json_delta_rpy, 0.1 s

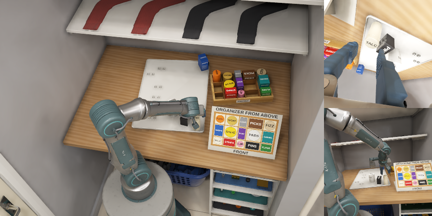R 367 -176 117, 48 13 -87, -26 96 0, 50. Base. Camera -626 -467 1526, 56 25 -79, 29 -95 -9

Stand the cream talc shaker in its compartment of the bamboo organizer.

{"arm": {"position": {"x": 0.0, "y": -0.3, "z": -7.2}}}
